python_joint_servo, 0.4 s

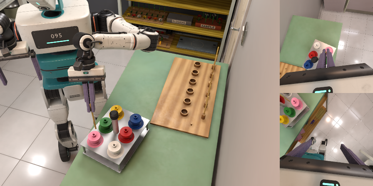R joints 131 41 -96 113 -53 98 -107, 341 -151 316, 0 0 -100, 0 -100 0, 128. L joints 99 31 -72 98 80 -98 56, 535 109 283, 39 -6 -92, -17 -98 -1, 5. Torso joints 399. Base. Camera 1232 155 1055, -68 14 -72, 21 98 -1
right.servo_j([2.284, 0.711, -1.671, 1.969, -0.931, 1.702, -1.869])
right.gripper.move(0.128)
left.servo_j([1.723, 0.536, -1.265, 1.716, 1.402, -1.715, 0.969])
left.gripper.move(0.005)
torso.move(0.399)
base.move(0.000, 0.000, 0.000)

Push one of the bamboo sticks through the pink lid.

left.servo_j([1.707, 0.506, -1.278, 1.685, 1.371, -1.687, 0.964])
left.gripper.move(0.000)
